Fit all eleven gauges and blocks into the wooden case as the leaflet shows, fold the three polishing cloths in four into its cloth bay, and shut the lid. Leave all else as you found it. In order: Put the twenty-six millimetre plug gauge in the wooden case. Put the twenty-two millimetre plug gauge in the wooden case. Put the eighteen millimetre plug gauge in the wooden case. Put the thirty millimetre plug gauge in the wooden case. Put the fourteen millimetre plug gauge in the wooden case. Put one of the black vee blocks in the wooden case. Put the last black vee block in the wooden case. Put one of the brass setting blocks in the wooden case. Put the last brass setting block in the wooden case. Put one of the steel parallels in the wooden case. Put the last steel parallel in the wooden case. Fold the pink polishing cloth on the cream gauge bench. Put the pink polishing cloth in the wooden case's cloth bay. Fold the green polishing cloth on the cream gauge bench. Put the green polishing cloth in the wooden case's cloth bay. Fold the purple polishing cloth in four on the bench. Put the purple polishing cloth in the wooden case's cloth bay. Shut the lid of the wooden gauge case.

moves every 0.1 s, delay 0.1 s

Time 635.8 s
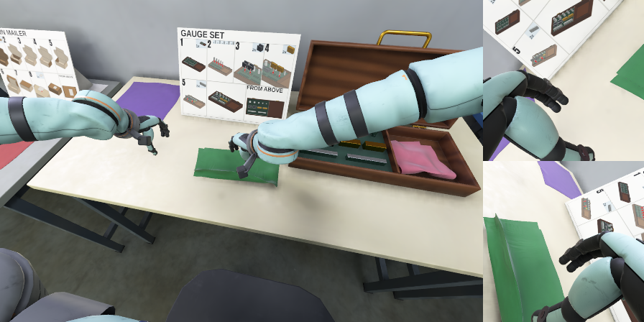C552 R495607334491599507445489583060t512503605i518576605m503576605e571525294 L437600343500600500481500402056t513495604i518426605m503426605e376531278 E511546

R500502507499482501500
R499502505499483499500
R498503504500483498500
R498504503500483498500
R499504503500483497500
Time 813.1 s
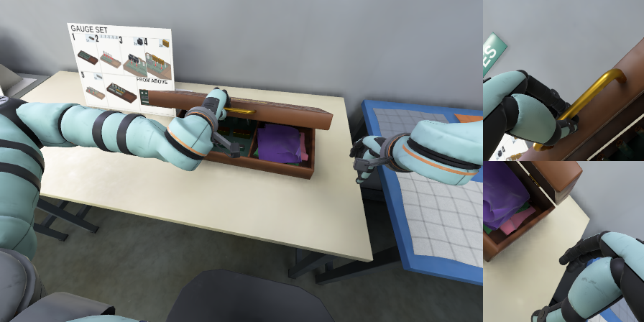C553 R564593315500600500519500598060t513503605i518575605m503575605e613510257 L486578348514577563485564425000t512463603i518458604m504461603e402552308 E511546

L498515482501500500500e501515498
L499516483501500501500i498518490m500508496e501514499
L499517484501501501500e501516497
L499517485501501500500e501516496
L499518486501500500500e502516497
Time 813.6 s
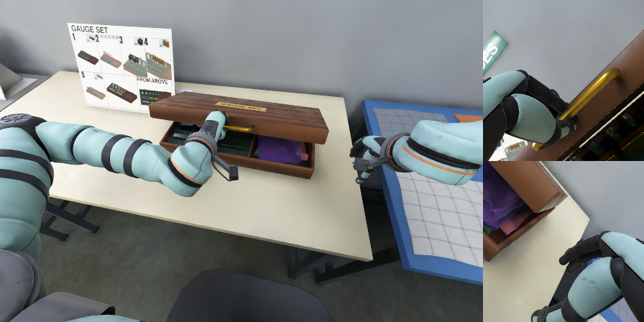C553 R564593316500600500519500598060t513503605i518575605m503575605e613510257 L485588343514575565485566427000t512463603i518458604m505462604e401560307 E511546

L499517487501500500500e503515497
L500515489e502513497
L500512490501500501500e503510499
L500509491e503507499
L500505493e502505499
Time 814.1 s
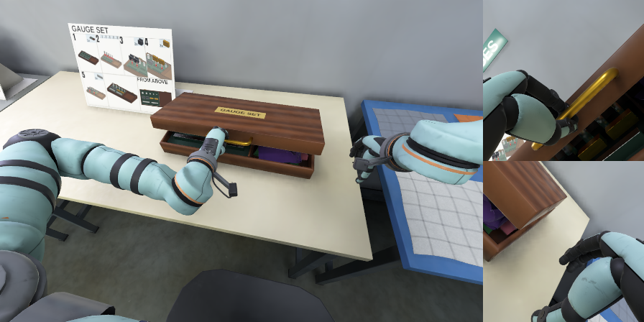C553 R564593316500600500519500598060t513503605i518575605m503575605e614510258 L484596340514573567485569429000t513463603i517458604m505462604e402567305 E511546

L501502494e501502500
Lm499508495e501502500
Lt505474485
hold
L501500495
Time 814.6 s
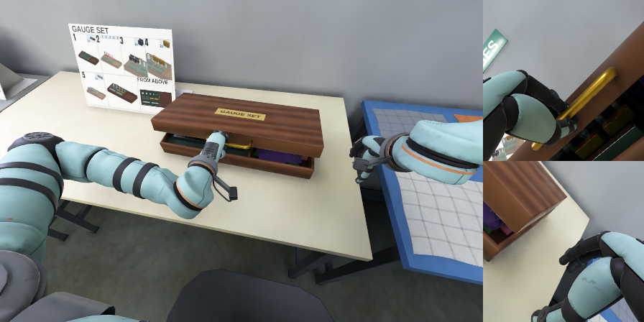C552 R564593316500600500519500598060t513503605i518575605m503575605e613510258 L484598339514573567485569429000t512463603i517458604m505462604e402568305 E511546

hold
L501501494
L501502494
hold
L501501495
hold
Lt505473484
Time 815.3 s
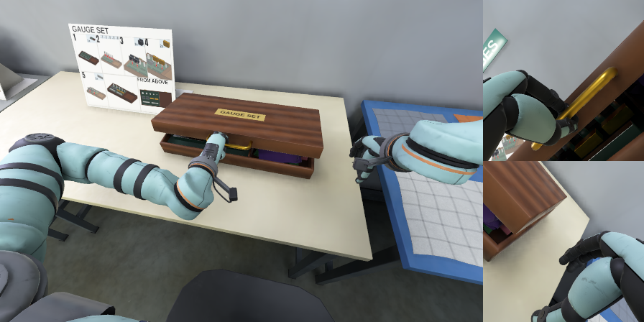C552 R564593316500600500519500598060t513503605i518575605m503575605e613510258 L484599339514573567485569429000t512463603i517458604m505462604e402569305 E511546

hold
L501500495
L500502494
L500504494500501500500
L501505494
L500506493
L500507493e503506499
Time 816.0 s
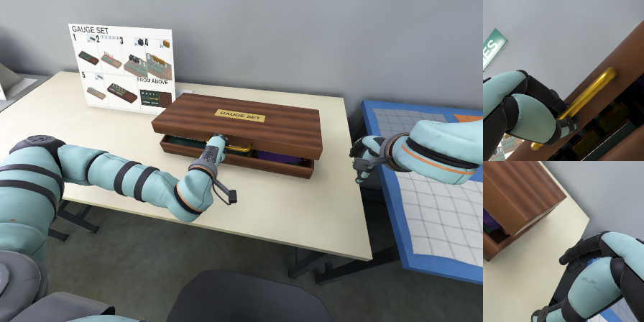C552 R564593316500600500519500598060t513503605i518575605m503575605e613510258 L484601339515572568485569429000t512463603i517458604m505462604e402570305 E511546

L501508493e504506500
L500508493e503505499
L500508493500500500500e503506498
L500509493e503507498
L500509493500500501500e503507499
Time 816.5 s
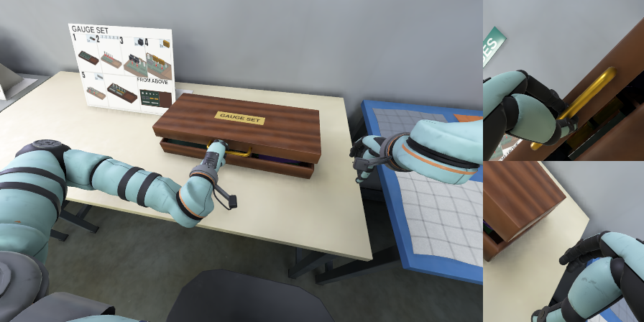C552 R564593316500600500519500598060t513503605i518575605m503575605e613510258 L484605338515572568486570430000t512462603i517458604m505462604e402572304 E511546

L500508494e503506499
L500508494e503506498
L500507494e503505498
L500505494e503504499
L500504494500501500500e503503499
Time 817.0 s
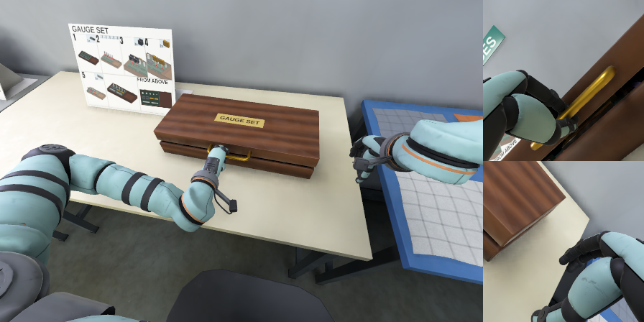C552 R564593316500600501519500598060t513503605i518575605m503575605e613510258 L483609337515571569486570430000t513462603i517458604m505462604e403575303 E511546

L501503495e502503499
Le503503500
hold
L500500495499500501500
hold
hold
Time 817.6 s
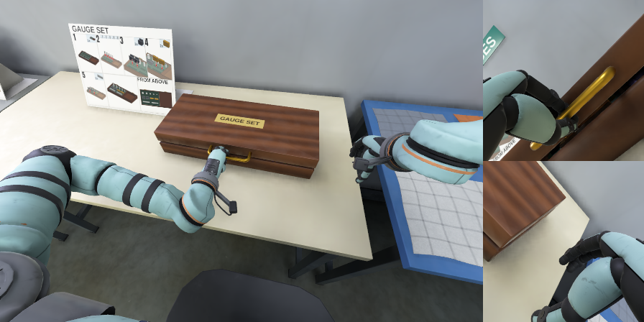C552 R564593316500600500519500598060t513503605i518575605m503575605e613510258 L484610337515571569486570431000t512462603i517458604m505462604e403575303 E511546

L500501495
L500502495
L500503495
L500503495
L500503495
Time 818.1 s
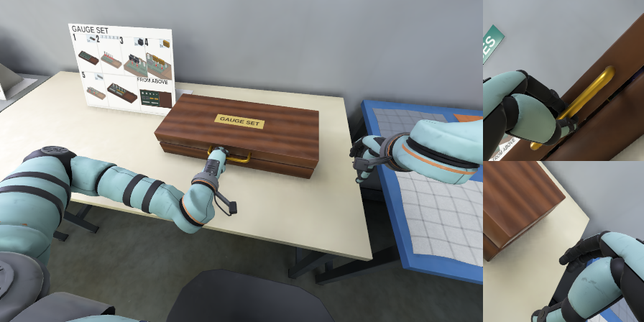C552 R564593316500600500519500598060t513503605i518575605m503575605e613510258 L483611337515571569485570430000t512462603i517458604m505462604e402576303 E511546

L500503495
L500503495
hold
hold
L501506497t503481490i499514493m499506496
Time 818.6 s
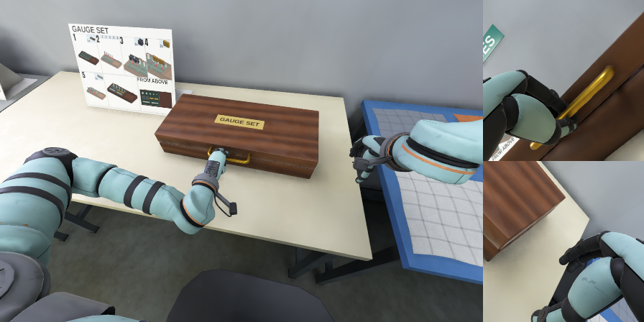C552 R564593316500600500519500598060t513503605i518575605m503575605e613510258 L483612337515571569486570430000t512462603i517458604m505462604e403576303 E511546

Lt501494498i500504498m500502499
Lt500501500i500499500m500499500
Lt499502500m499499500
Lt499502500i499500500m500498500
L499502497t499503500i500500499m500497500
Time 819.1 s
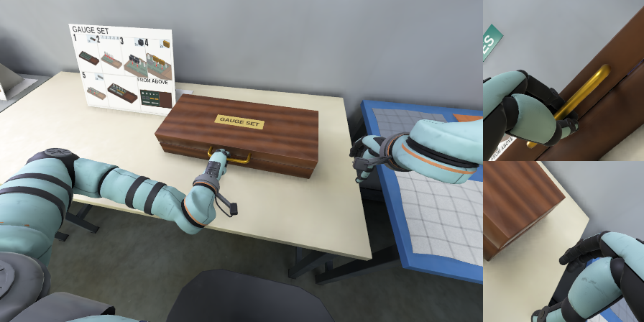C552 R564593316500600501519499598060t513503605i518575605m503575605e613510259 L484613337515571569485570430000t514463603i518454605m505460604e403577303 E511546

Li500499499m500496500
hold
hold
hold
Lt499504500i500498499m501495500
Lt500507501i500494500m500492501
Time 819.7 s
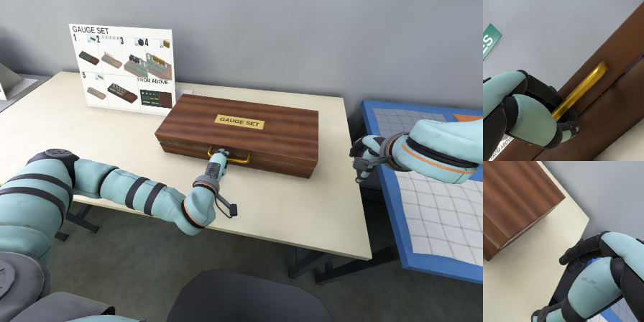C552 R564593316500600501519499598060t513503605i518575605m503575605e613510259 L484614337515572568485570430000t513466603i518451605m505456604e403577303 E511546

Lt500507501i499493500m499492501
Lt500506501i500496501m498494501
Lt500506501i500497501m498495501
Lt500505501m499495500
hold
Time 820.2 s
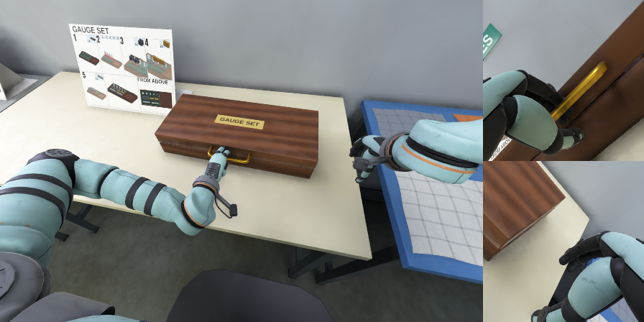C552 R564593316500600501519499598060t513503605i518575605m503575605e613510259 L484614337515572568485570430017t513475604i518445605m504446605e403577303 E511546

Lt500502500i500499500
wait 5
L500499500
L500500501
hold
hold
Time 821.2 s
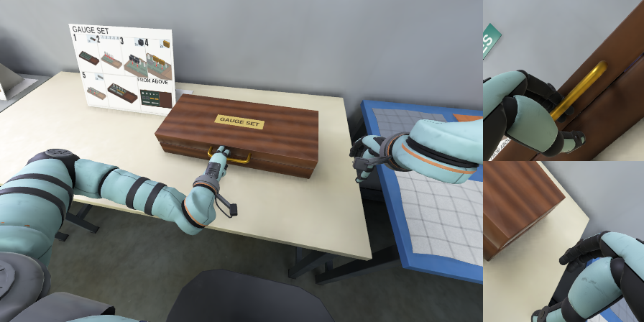C552 R564593316500600501519499598060t513503605i518575605m503575605e613510259 L484614337515572568485570430022t513478604i518443605m504443605e403577303 E511546

Rt500499500i500501500m500502500 L499498496e501499501
Rt500493500i500507500m500507500 L499497492
Rt500488499i500510500m500513500 L498494490
Rt500488498i500510499m500512500 L497491489
Ri500506499 L497489487
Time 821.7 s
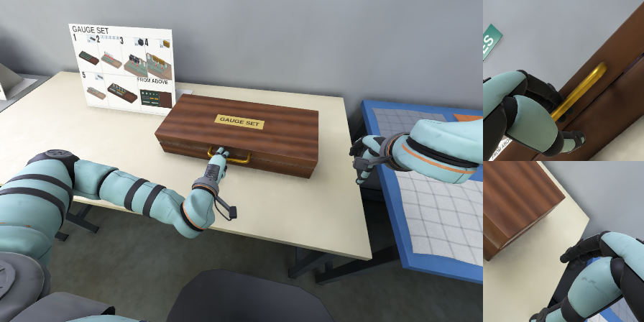C552 R564593316500600501519500598072t512497605i518582605m503581605e613510259 L483613335515572568485570430022t513478604i518443605m504443605e402578302 E511546

Rt500497499i500504499 L497486486e498499499
L497484488497499501500i500506499m500505498
L498484492494499501500t500504500i500502499m500502498
L500485498491500502500t500509500i500493500m500493500
L501486502488500503500t500514500i500486500m500486500
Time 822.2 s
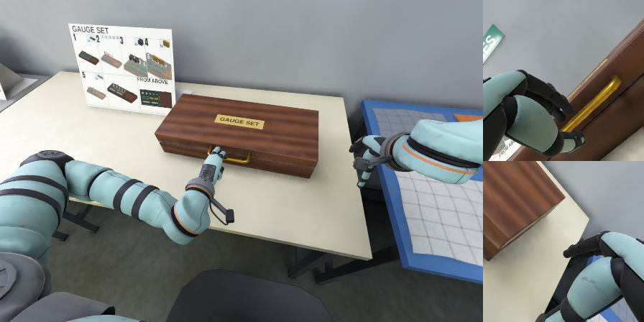C552 R564593316500600501519499598080t512490603i518589604m503589605e613510259 L482607330514575565485566427022t512478604i518443605m503443605e401577302 E511546

L500486504487499503500t500516500i500483500m500483501
L500485503487499503500m500488500
L501484501487500503500
L500484501487500503500e501486505
L500485502487499502500e501485505
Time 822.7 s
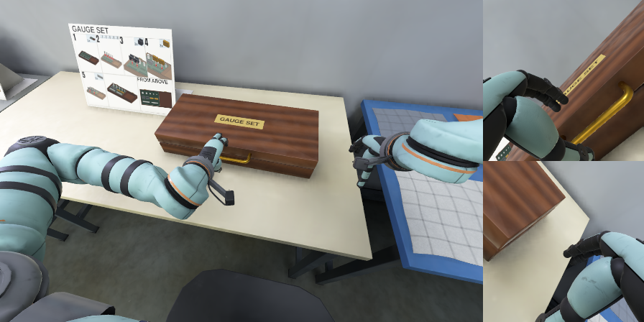C552 R564593316500600500519500598080t512490603i518589604m503589605e613510258 L482600330509589545482546413058t512496604i518425605m503425605e400569305 E511546

L500485503487499502500t500502500i500498500m500498500
L501484503487500503500t500507500i500493500m500493500
L501483503487500503500t500512499i500490500m500488500
L500483504487500503500t500512499i500491500m500488500
L500483503487500502500i500493499
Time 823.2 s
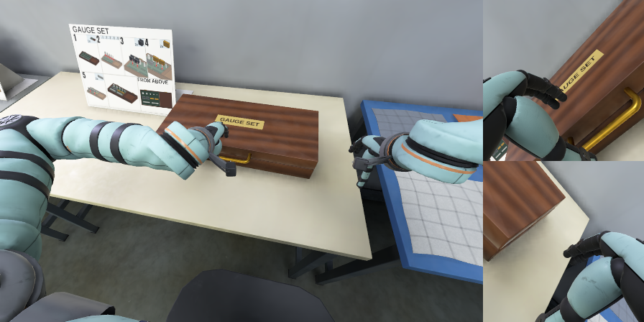C552 R564593316500600501519499598080t512490603i518589604m503589605e613510259 L482592332504598522481522404072t512503604i518418605m503418605e402559308 E511546

L500485502489500502500i500496499
L500488501491500502500
L500491501493500501500
L500493500496500501500
L500496499498500500500
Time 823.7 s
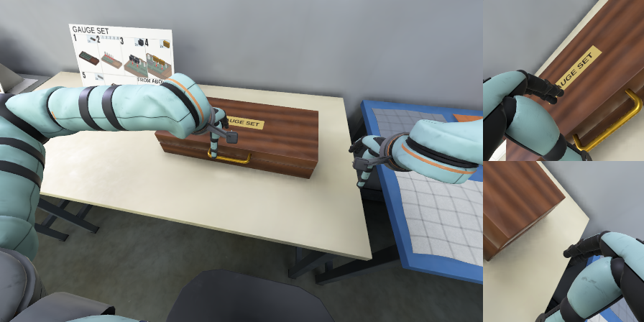C552 R564593316500600501519499598080t512490603i518589604m503589605e613510259 L482586333501600502481502402081t512510603i518411604m503411605e403550310 E511546

L500498499499500500500
hold
hold
hold
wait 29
B498500500
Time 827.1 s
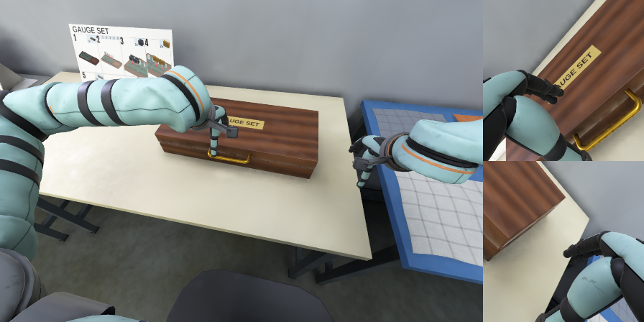C552 R564593316500600501519499598080t512490603i518589604m503589605e613510259 L482585333500600500481500402081t512510603i518411604m503411605e403549310 E511546

B488500500
B473500500
B459500500
B449500500
B445500500
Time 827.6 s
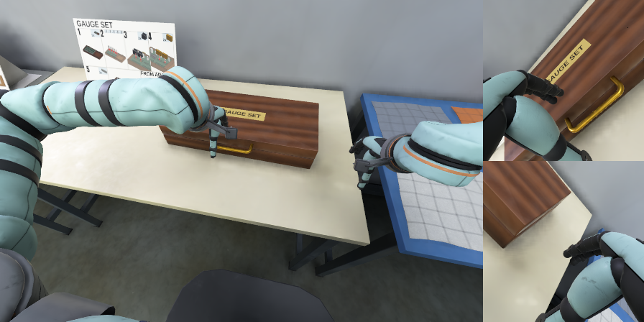C553 R563593315500600500519500598080t512490603i518589604m503589605e614509258 L482585331500600500481500402081t512510603i518411604m503411605e403548310 E511546

B448500500
B456500500
B468500500
B483500500
hold
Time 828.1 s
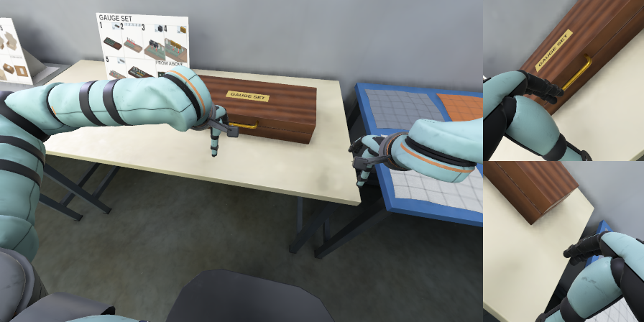C552 R564593318500600501519499598080t512490603i518589604m503589605e614510262 L483585334500600500481501402081t512510603i518411604m503411605e404550313 E512546

hold
hold
hold
hold
hold
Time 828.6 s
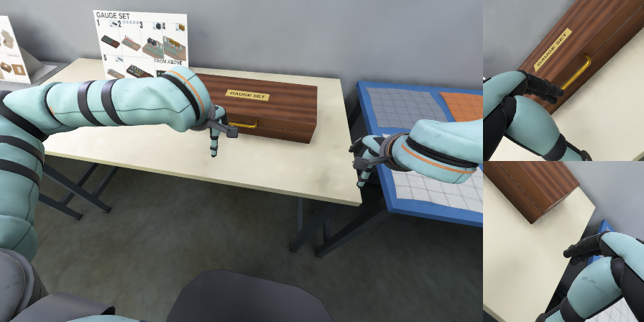C553 R564593316500600500519500598080t512490603i518589604m503589605e613510258 L482585333500600500481500402081t512510603i518411604m503411605e403549309 E511546

hold
hold
hold
hold
hold
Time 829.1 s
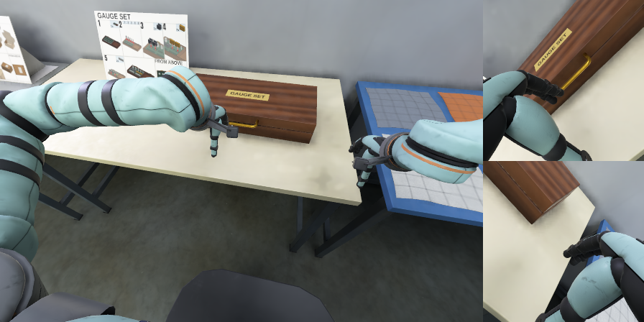C552 R564593316500600500519500598080t512490603i518589604m503589605e613510258 L482585333500600500481500402081t512510603i518411604m503411605e403549310 E511546

hold
hold
hold
hold
hold
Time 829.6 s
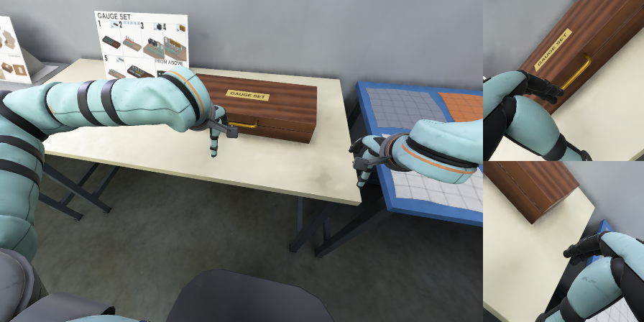C552 R564593316500600501519499598080t512490603i518589604m503589605e613510259 L482585333500600500481500402081t512510603i518411604m503411605e403549310 E511546

hold
hold
hold
hold
hold
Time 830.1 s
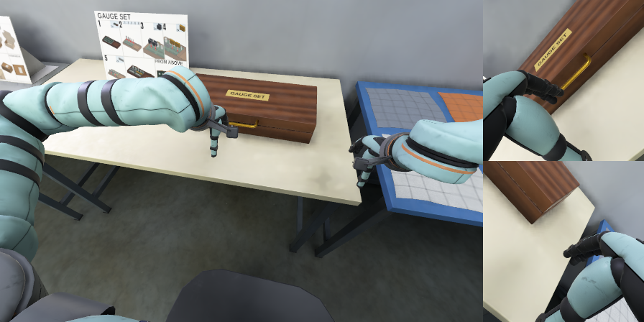C552 R564593316500600501519499598080t512490603i518589604m503589605e613510259 L482585333500600500481500402081t512510603i518411604m503411605e403549310 E511546

hold
hold
hold
hold
hold
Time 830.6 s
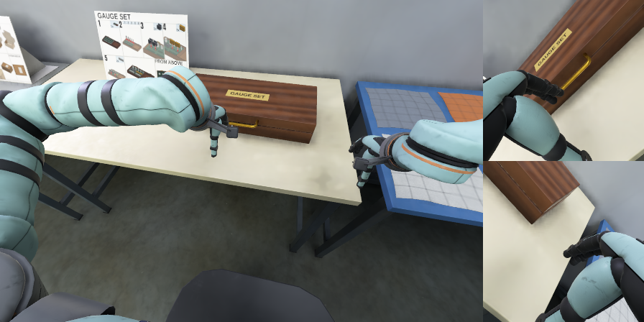C552 R564593316500600501519499598080t512490603i518589604m503589605e613510259 L482585333500600500481500402081t512510603i518411604m503411605e403549310 E511546

done
